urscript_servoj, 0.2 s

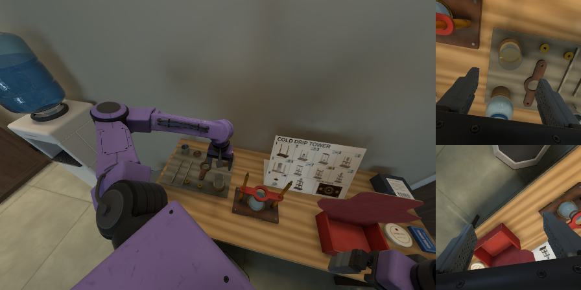R joints 151 57 62 142 -20 -100 105, 280 -158 415, 0 0 -100, 0 100 0, 94. L joints 120 78 50 128 -64 -93 105, 390 305 237, -1 0 -100, -49 87 0, 80. Torso joints 817. Base. Head 43 48. Camera 107 55 792, 49 46 -74, 68 -73 0
servoj([2.6389, 0.9974, 1.0813, 2.4793, -0.3485, -1.7511, 1.8392]) # right
rq_move(0) # right
servoj([2.0910, 1.3695, 0.8718, 2.2289, -1.1118, -1.6318, 1.8313]) # left
rq_move(38) # left
set_torso([0.817])
set_base([0.000, 0.000, 0.0000])
set_head([0.7507, 0.8363])

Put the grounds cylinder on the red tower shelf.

servoj([2.6371, 0.9962, 1.0806, 2.4804, -0.3518, -1.7488, 1.8397]) # right
servoj([1.9308, 1.3245, 0.8177, 2.1736, -1.3259, -1.4084, 1.7633]) # left
